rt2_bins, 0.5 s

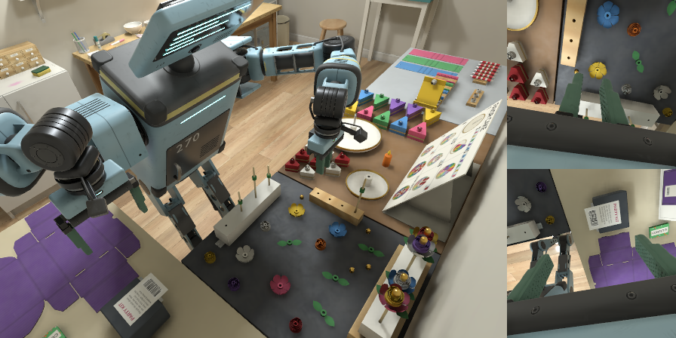R 321 -381 364, 0 0 -100, 0 -100 0, 110. L 480 130 222, 1 0 -100, 1 -100 0, 24. Base. Camera 772 -450 819, -51 52 -68, 76 65 -7

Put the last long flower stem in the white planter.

0 128 128 128 128 128 128 0 199 168 123 129 130 128 200 128 128 128
